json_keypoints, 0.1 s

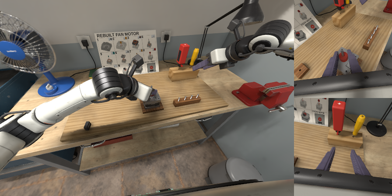R 585 -346 1072, 70 8 -71, 11 -99 0, 53. L 500 -74 1017, 56 -53 -64, -69 -73 -1, 30. Base. Camera 149 -10 1331, 69 -9 -72, -12 -99 0
{"right": {"points": [500.9, -355.8, 1156.8, 581.1, -310.4, 1071.8, 589.2, -382.6, 1071.8]}, "left": {"points": [432.3, -11.3, 1093.7, 482.2, -92.6, 1016.8, 516.8, -56.2, 1017.1]}, "base": [0.0, 0.0, 0.000]}

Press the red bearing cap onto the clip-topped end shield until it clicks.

{"right": {"points": [502.0, -356.2, 1155.9, 582.1, -310.7, 1070.9, 590.1, -382.9, 1070.8]}, "left": {"points": [433.1, -11.3, 1080.1, 491.8, -80.8, 1001.2, 505.8, -66.0, 1001.2]}, "base": [-0.1, 0.0, 0.000]}
